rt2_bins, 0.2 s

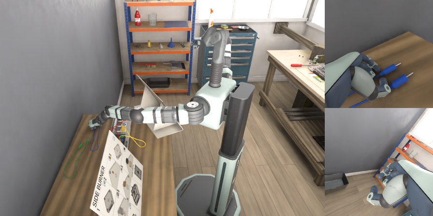R 491 -623 1181, 33 25 -91, 90 -37 22, 11, tips 15 23 91, 15 56 92, 5 37 62, -9 33 55. L 743 317 858, 32 -35 -88, -75 -66 -1, 10, tips 15 -24 90, 15 -55 91, 6 -37 62, -9 -34 55. Base. Camera -336 1129 1839, 46 -70 -55, -84 -54 -1

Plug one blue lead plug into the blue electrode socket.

0 128 128 128 128 128 128 221 128 128 128 128 128 128 128 128 128 128 128 128 131 125 128 128 128 128 247 128 126 128 128 130 128 128 128 128 128 128 128 128 128 128
